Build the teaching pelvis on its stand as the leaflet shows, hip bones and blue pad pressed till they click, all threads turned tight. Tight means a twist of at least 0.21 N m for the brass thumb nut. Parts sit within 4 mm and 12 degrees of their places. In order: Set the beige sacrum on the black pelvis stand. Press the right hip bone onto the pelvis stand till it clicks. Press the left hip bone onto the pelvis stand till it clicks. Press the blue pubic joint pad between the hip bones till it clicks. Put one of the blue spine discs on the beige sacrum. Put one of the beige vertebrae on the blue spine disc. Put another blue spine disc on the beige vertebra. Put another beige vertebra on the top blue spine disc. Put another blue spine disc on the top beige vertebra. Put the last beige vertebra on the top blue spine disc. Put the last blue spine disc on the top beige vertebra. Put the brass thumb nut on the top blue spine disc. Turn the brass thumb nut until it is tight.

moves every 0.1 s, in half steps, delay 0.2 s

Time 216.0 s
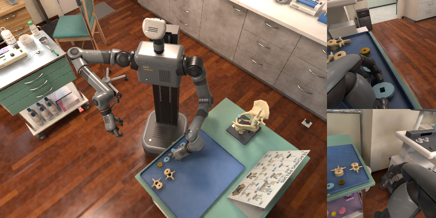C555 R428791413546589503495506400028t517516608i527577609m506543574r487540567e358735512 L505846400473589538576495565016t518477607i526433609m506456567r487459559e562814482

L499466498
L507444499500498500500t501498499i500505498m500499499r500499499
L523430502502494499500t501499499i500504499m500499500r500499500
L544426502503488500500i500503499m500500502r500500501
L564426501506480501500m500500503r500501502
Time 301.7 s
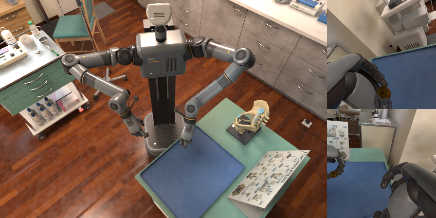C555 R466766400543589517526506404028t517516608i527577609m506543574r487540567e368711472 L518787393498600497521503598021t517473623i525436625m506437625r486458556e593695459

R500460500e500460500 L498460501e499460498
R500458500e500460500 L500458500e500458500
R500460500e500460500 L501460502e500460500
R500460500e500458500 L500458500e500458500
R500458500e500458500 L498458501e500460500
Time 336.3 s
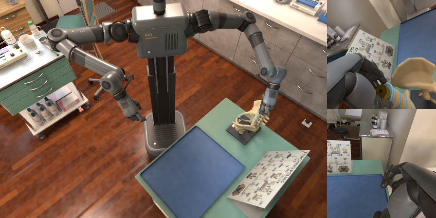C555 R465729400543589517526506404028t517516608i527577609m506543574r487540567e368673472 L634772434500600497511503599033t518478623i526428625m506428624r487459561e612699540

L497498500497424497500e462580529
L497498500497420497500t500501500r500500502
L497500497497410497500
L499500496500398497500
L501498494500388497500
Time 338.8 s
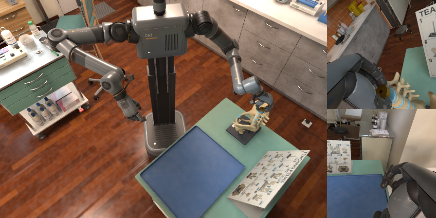C555 R465729400543589517526506404028t517516608i527577609m506543574r487540567e368673472 L634772434503600498403503522022t517472623i525433624m506434624r487460566e596734531

L500500503498608501500t500496499r500500497
L500502503498604501500t500494499i500503499m500504499r500500497e541404546
L501502502500598503500t499493499i500504499m500505499
L501502502500588503500t499492498i500505499r500500497
L501502502498576504500t500492498m500506498
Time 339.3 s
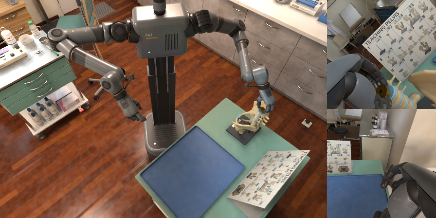C555 R466728400543589517526506404028t517516608i527577609m506543574r487540567e368673472 L633772434501600497463504593021t518472623i525434624m506435624r487460561e606710546

L501502502498568501500r500499497
L503500500498570501500e513496466
L503500500500576503500t500491498r500499498e499554464
L502500499500580503500
L502500499500592503500
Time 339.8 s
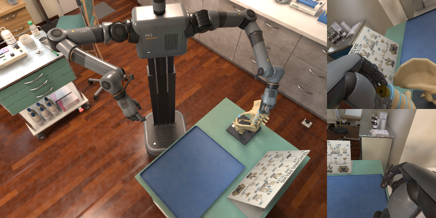C555 R465729400543589517526506404028t517516608i527577609m506543574r487540567e368673472 L634772434499600496531504595020t518472623i525435625m506436624r487459558e612701538

L502500499500602503500r500499499
L500498497500610500500
L502498496500608500500
L502496499501574502500e501498413
L502496499503530500500t499488497i500507499m500506499
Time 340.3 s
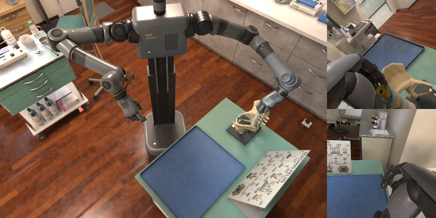C555 R466728400543589517526506404028t517516608i527577609m506543574r487540567e368673472 L634772434496600497595504532021t518472624i525435625m506436624r486458556e613709512

L500496500502506499500
hold
Lt500490497i500505498m500505498
L502498499500498500500t501496499i500502499m500502499
L502498499500496500500t501500500i500499500m500500499
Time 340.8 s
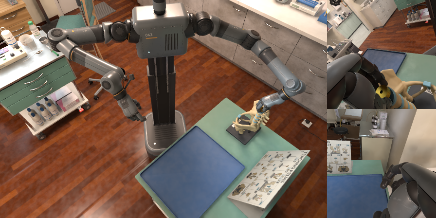C555 R466728400543589517526506404028t517516608i527577609m506543574r487540567e368673472 L634772434496600498598504519020t517472623i525435625m506436625r486458556e614708508

L500498500502484499500t500501500i500499500m500499500
L500498500502468499500t500502500i500498500m500498500
L498500501500442500500t500502500i500498500m500498500
L497502503500416500500t500504500i500495500m500495500r500500501
L498502504502402499500t500506500i501494500m500494500r500501505e499468602
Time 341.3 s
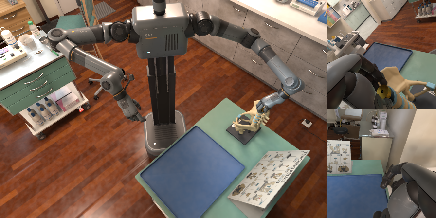C555 R466729400543589517526506404028t517516608i527577609m506543574r487540567e368673472 L634772433497600498590504544025t517475624i525432625m506434625r486458556e614707515

L498500504500400500500i500496500
L497500503499412498500t500502500r500501505
L498500501499426498500r500501505e500434550
L500502500499434498500t500499500i500501500r500501505
L499504498500438500500e502446514
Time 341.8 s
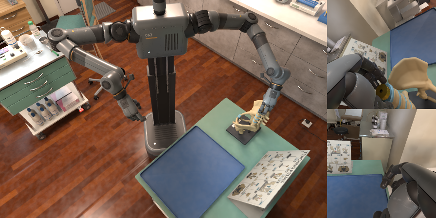C555 R466728400543589517526506404028t517516608i527577609m506543574r487540567e368673472 L634772434499600496528504596036t517480624i526427625m506428625r487459563e614695536

L494502499500442500500e490502529
L496500501499446498500e478558542
L497502503499440498500
L499500498499424498500
L500500497500408497500
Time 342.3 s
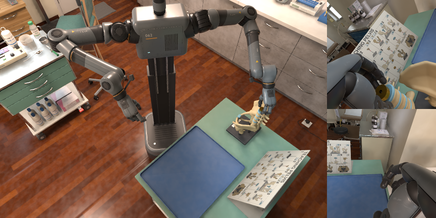C555 R466728400543589517526506404028t517516608i527577609m506543574r487540567e368673472 L633772434500600496474504596035t517479624i526428625m506428625r487460566e610699544

L499500496500400497500
L499500496500398497500
L497500497503400497500e479574431
L499500498503408497500
L499498498502430499500
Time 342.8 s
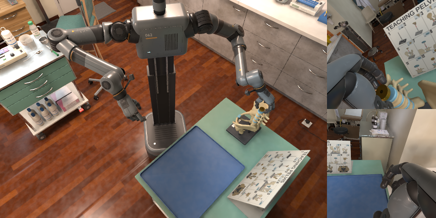C555 R465729400543589517526506404028t517516608i527577609m506543574r487540567e368673472 L634772434502600497408503539035t517479624i526428625m506428625r487460566e601725537

L499500498502458499500
L498502501504482499500
L498500501503494500500
hold
hold
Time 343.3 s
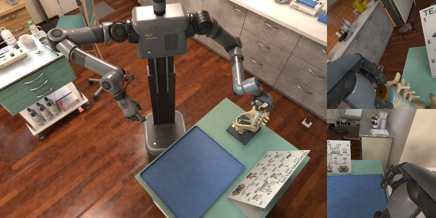C555 R466729400543589517526506404028t517516608i527577609m506543574r487540567e368673472 L633772433503600499400503504035t517479624i526428625m506428625r487460566e598732526

L501502502t500497500i500505500m500504500
L501502502499502498500t500495500i499506500m500506500
Li499507500m500506500
L500498500500500500500t500496500i499507500m500506500
Lt500496500i500502499m500506499
L498500501500502500500t500499500i500501499m500502499
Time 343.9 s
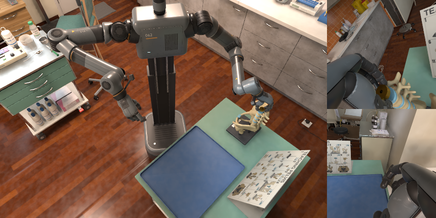C555 R466729400543589517526506404028t517516608i527577609m506543574r487540567e368673472 L634772434504600498400504504025t517475624i525433625m506434625r487460566e598732527

L498500501500510500500t500496499i500505499m500502499
L498500501500522500500t500492498i499508498m500504498r500500497e509482524
L498500501500556500500
L500502503500588500500i499508498m500505498r500500497
L498500504498606501500t501491498r500500497e523424580
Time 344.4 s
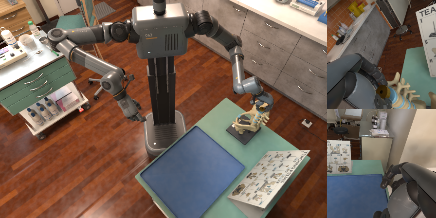C555 R466729400543589517526506404028t517516608i527577609m506543574r487540567e368673472 L634772434503600498402504517021t517473623i525435625m506436625r487460565e600728533

L498502504498608501500t501490497i499508498r500500497
L500502503498602501500t500489497i499509498m500506498r500500497
L500502503500594503500r500500497e544380505
L500502503501580502500
L501502504500564500500r500499498
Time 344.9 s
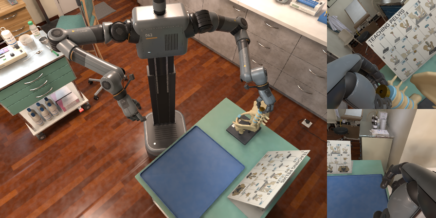C555 R466728400543589517526506404028t517516608i527577609m506543574r487540567e368673472 L633772434502600496457505590020t517472623i525435625m506436624r487460560e609703545

L503502503498556501500e522436464
L503500503501554502500e508498478
L503500503501562502500r500499499e497560487
L501500502501574502500e492592475
L501500502500584503500
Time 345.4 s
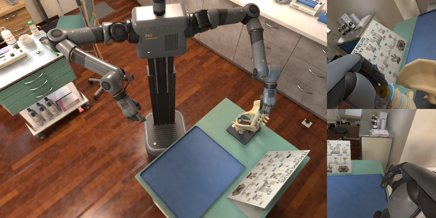C555 R465729400543589517526506404028t517516608i527577609m506543574r487540567e368673472 L634772434501600496514504599020t517472623i525435626m506437624r487459558e613694538

L501500502500596503500
L500500500501604502500
L500500500501610502500
L501498502501602502500t500490498i499511497m500504499r500499499e500506391
L501498502500564500500t500490498i499511497
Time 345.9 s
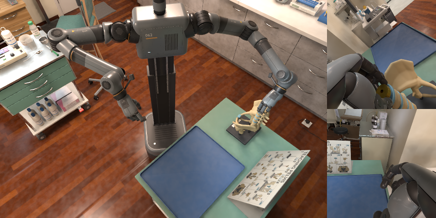C555 R466729400543589517526506404028t517516608i527577609m506543574r487540567e368673472 L634772433497600496583504555022t518473623i525433626m506437624r487458557e614708517

L501496502500522500500t500491498i499509498
L501496504500504500500t500490498m500505498
Lt500491498i499508498
L501498502t501493498i499507498m500504498
L500500500500500500500t501491498i499508498m500505498
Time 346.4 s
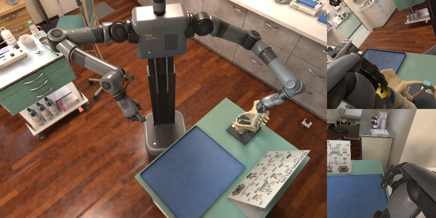C555 R466729400543589517526506404028t517516608i527577609m506543574r487540567e368673472 L634772434496600497598505518020t517472623i525435626m506437625r486457556e614708507

hold
hold
hold
hold
hold
hold
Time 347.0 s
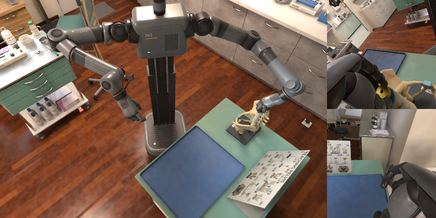C555 R466729400543589517526506404028t517516608i527577609m506543574r487540567e368673472 L634773433496600498598504518020t517472623i525435626m506437625r486457556e614708507

hold
Lt501491498i499507498
Lt501496499i500503499m500502499
L501498502502494499500t500501500i500499500m500499500
L501498502502480499500
L500498503500464500500t500502500i500499500m500499500
L498500501499438498500t500502500i500498500m500498500
L498500501499414498500t500504500i500497500m500497500
L497500503500402500500t500506500i501492499m500492500r500502504
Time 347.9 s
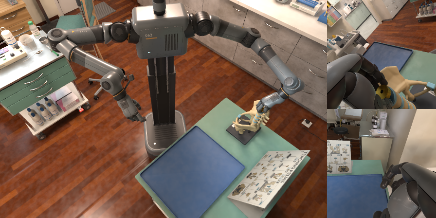C555 R466729400543589517526506404028t517516608i527577609m506543574r487540567e368673472 L634772433497600497589503545025t517475623i525433626m506435625r486457556e614707516

L497502503500402500500t500504500i501494499m500491500r500501505e495458590
L498502501499412498500t500501500i500497499r500501505
L498500501499426498500m500497500r500501506e499440548
L499500498499432498500i500501500m500501500
L499502498497438500500i500501500m500502500r500501504e495472528
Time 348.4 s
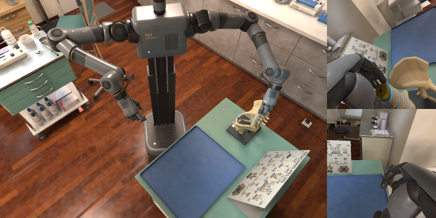C555 R466728400543589517526506404028t517516608i527577609m506543574r487540567e368673472 L634772434500600496526504596037t517479623i526427625m506425625r487459562e614695537

L494502499497442500500e485520536
L496500501497442500500
L497500500499432498500r500500501
L499500498500416500500
L499498496499406498500
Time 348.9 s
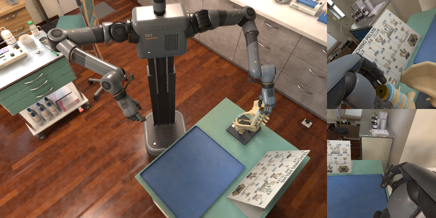C555 R466728400543589517526506404028t517516608i527577609m506543574r487540567e368673472 L633772434501600496469504595035t517479623i526427625m506427625r487460566e609701545

L497500497500400497500
L497500497500398497500
L499500496502400499500
L500500497502416499500
L499500498502442499500
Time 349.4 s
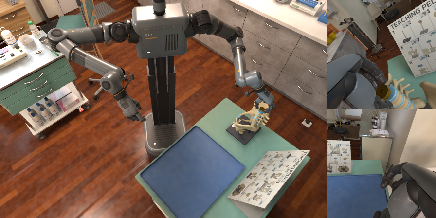C555 R465729400543589517526506404028t517516608i527577609m506543574r487540567e368673472 L634772434503600497406504533035t517479623i526427625m506427625r487460567e599728535

L497502500503468500500e497514466
hold
hold
hold
L500500500
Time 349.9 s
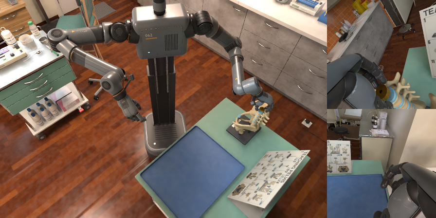C555 R466729400543589517526506404028t517516608i527577609m506543574r487540567e368673472 L633772434503600498400504505035t517479623i526427625m506427625r487460567e598732527

Lt500496500i499505500m500505500
hold
L500498500t500496500i499506500m500505500
Lt500496500i499506500m500505500
Li499506500m500505500
Lt500497500i500501500m500503500
